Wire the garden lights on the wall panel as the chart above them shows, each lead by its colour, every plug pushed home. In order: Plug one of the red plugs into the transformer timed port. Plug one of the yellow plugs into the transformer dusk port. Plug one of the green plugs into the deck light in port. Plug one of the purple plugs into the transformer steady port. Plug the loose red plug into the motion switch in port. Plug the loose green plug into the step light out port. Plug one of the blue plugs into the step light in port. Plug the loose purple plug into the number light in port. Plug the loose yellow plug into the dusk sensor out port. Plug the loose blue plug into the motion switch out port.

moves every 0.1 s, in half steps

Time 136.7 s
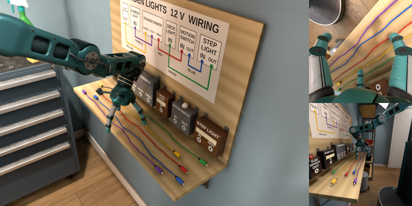C534 R474663461500600500563500578148t500416653i573542653m427542653e449580425

hold
R500494500e500494500
R500484500e500484500
R500474500e500474500
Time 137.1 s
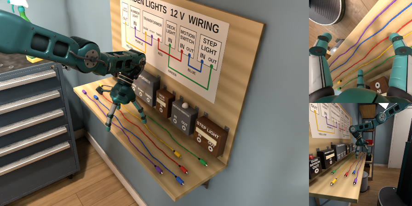C534 R474661461500600500563500578148t500416653i573542653m427542653e449579425

R500474500e500474500
R499486498e500484500
Re500496500
hold
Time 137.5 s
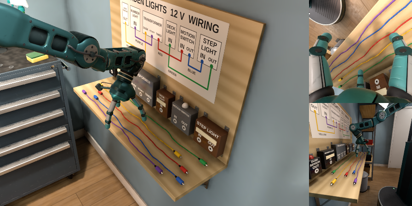C534 R474658460500600500563500578148t500416653i573542653m427542653e449575425

hold
hold
Rt500503499i498499499m502499499
Rt500506501i492495502m508495502
Rt500524507i484490505m516490505
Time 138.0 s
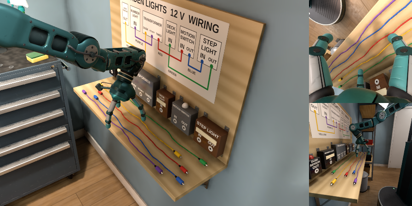C534 R474658460500600500563500578142t500420653i568539653m432539653e449575425

Rt500524506i484491504m516491504
Rt500524504i483490503m517490503
Rt500529500i483490502m517490502
Rt500530497i483490501m517490501
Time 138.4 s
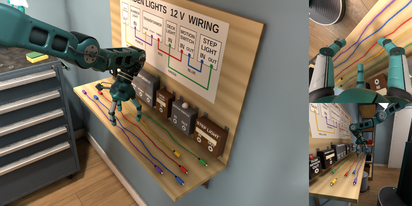C534 R474658460500600500563500578087t500455659i548528658m452528658e449575425

Rt500530494i484490500m516490500
Rt500529490i484491498m516491498
Rt500528487i484491497m516491497
Rt500526485i487492497m513492497
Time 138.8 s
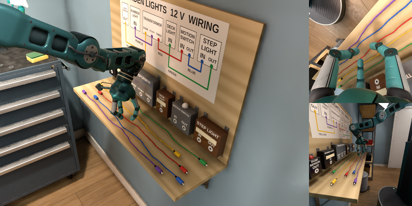C534 R474658460500600500563500578032t500493646i528516656m472516656e449575425

Rt500523482i490494496m510494496
R499502503501500497500t500520482
R497508517505504488500t500516484
R493512530508510476500t500514487
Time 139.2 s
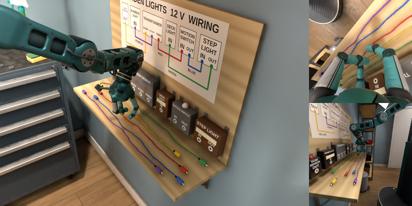C534 R474659463506600502564494576028t500518626i521512652m479512652e447578424

R483510538513514464500t500512483
R473502536522518458500t500509487
R462488523527522460500t500505492
R457476512530524465500t500501495
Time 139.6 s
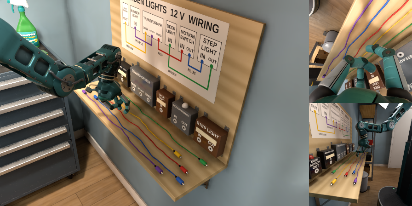C534 R468658470536592514569464563035t500528611i521512652m479512652e432594415

R451464500531524469500t500500496
R445452485535526471500t500500496
R450450476532522479500t500500496
R459458476525518488500t500500495
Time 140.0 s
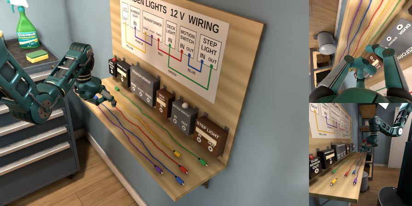C534 R457648467555579527569439539035t500528606i521512652m479512652e419606399

R474472484516512492500
hold
hold
R503500501t500500501
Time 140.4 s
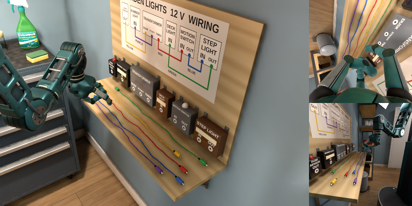C534 R455646465558576528569436534035t500528603i521512652m479512652e416608394

hold
Rt500501502
Rt500501502 B502500504
Rt500501502 B506500516
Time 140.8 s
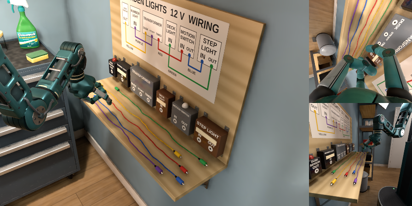C534 R455645466558576529568435534035t500529605i521512652m479512652e416608394

Rt500501502 B512500532
R501502506t500500501 B518501546
R499504507 B522501558
B525502565
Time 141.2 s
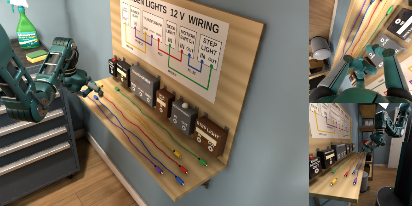C534 R442646480553577537563436544035t500529606i521512652m479512652e414608402

B527502570
R497498499 B528502569
B526502566
B523501559
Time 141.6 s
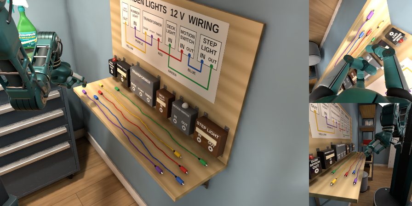C534 R420646497544577547552436556035t500529606i521512652m479512652e409608415

B519501548
B515501536
R501498497 B508500521
R503498496 B505500508
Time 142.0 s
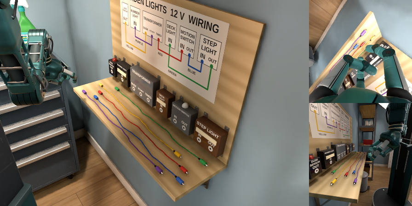C534 R409646504539577551547436561035t500529606i521512652m479512652e406608422

R504498496 B513500505
B529500510
R502504508 B542501515
B548501517
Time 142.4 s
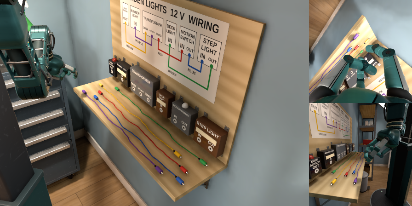C534 R408645515537576553544435562035t500529606i521512652m479512652e407608432

B545501515
B535500512
B518500506
hold
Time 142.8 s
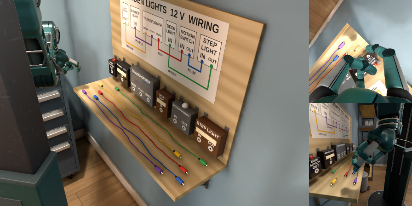C534 R407647530536577553543436564035t500529606i521512652m479512652e408608447

hold
hold
hold
hold
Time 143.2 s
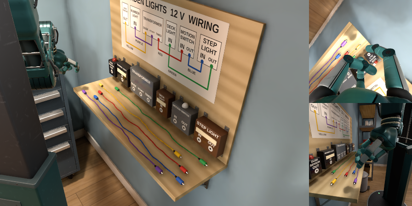C534 R406645528536576554543436563035t500529606i521512652m479512652e407608447

hold
hold
hold
hold
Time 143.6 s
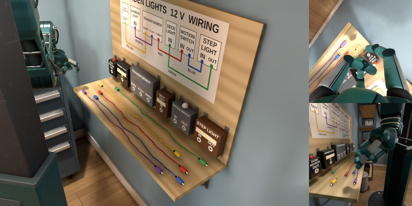C534 R406645528536576554543436563035t500529606i521512652m479512652e407608447

R520506495503488501500
R541514488503472501500
R565520479502456499500
R586524471501444497500
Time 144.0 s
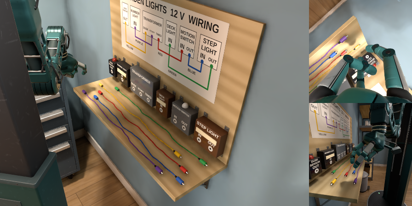C534 R416649525521576562526435571035t500529606i521512652m479512652e412611440

R597530465499438498500
R598534467499434498500
R590542471497436499500
R580548476497444499500
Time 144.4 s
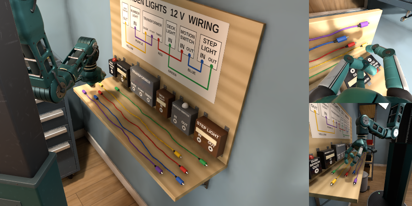C534 R436657518491576564490435576035t500529606i521512652m479512652e418612433

R557550485499462498500
R531544491499478498500
R511526495
hold
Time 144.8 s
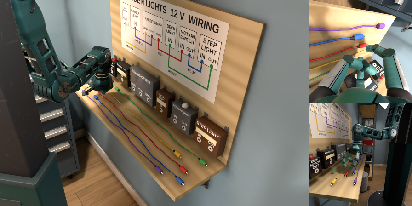C534 R442664516481576562479435573035t500529606i521512652m479512652e421612434

hold
hold
hold
hold
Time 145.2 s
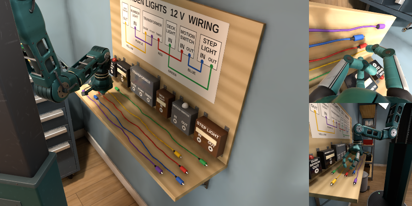C534 R442664516482577562479436574035t500529606i521512652m479512652e421612434

R499516512
R496532520
R496536515
R499532507
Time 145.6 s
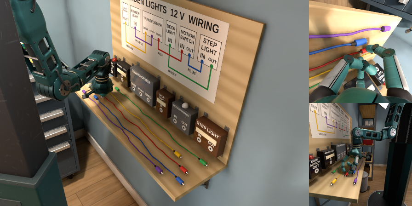C534 R441671519482577562479436574035t500529606i521512652m479512652e421611436

R501520502
hold
Rm500500501
Ri499499500
hold
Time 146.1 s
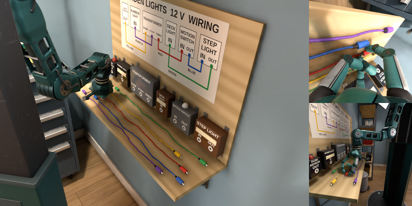C534 R442672519482576562479435573035t500529606i520512652m479512653e421611436

R499500498m501499501
R500498500
hold
Rm502499499
Ri501500500m501499498
Rm501499497
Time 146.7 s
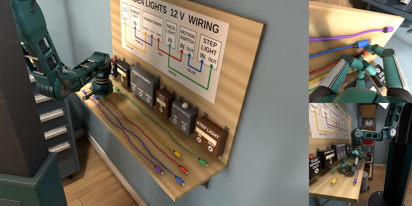C534 R442672519482577562479436574033t500529606i520512652m481511652e421611436

Rm499500498
Ri493496501m507496501
Ri486492493m514492492
Ri486492493m514492492
Ri486492492m514492492
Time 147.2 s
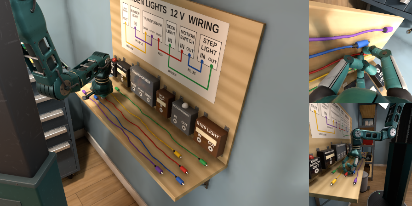C534 R442672519482577562479436574022t500529606i513508650m489506648e422611437

Ri486492491m513492491
hold
hold
Rt500500498
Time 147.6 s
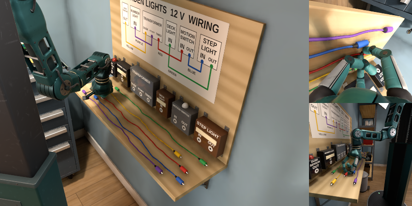C534 R442672519482577562479436574022t500529605i513508650m489506648e422611437

Rt500499497
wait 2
R497472499502512499500
R497442499505528497500
R497414499506542499500
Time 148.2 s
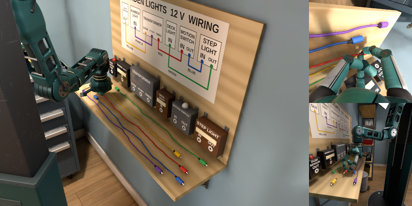C534 R442666519489576565486435574021t500528603i513508650m489506648e420612434

R499402494504552500500
R513414480505562502500
R531438464505570502500
R547468450504574503500
